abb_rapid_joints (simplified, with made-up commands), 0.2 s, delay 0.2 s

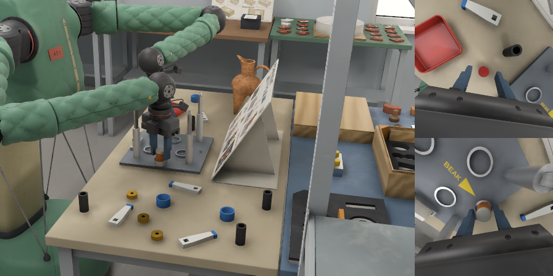R joints 80 61 -82 121 85 -91 -12, 654 -292 48, 0 0 -100, 94 -33 0, 41. L joints 90 28 -96 129 74 -99 -40, 565 11 50, 25 20 -95, 63 -78 0, 52. Torso joints 528. Camera 1192 -1593 752, -26 87 -42, 95 30 3
T_ROB_R: MoveAbsJ [79.9,61.4,-82.1,121.1,84.7,-91.5,-11.5], v10, fine, tool0;
T_ROB_R: g_MoveTo 40.8;
T_ROB_L: MoveAbsJ [90.5,28.3,-96.3,129.4,73.8,-99.4,-40.1], v10, fine, tool0;
T_ROB_L: g_MoveTo 51.9;
Set_torso [528.2];

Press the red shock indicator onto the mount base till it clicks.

T_ROB_R: MoveAbsJ [79.8,61.3,-82.1,121.0,84.6,-91.4,-11.5], v10, fine, tool0;
T_ROB_L: MoveAbsJ [94.9,25.2,-103.9,131.6,66.0,-99.3,-42.1], v200, fine, tool0;
Set_torso [529.8];
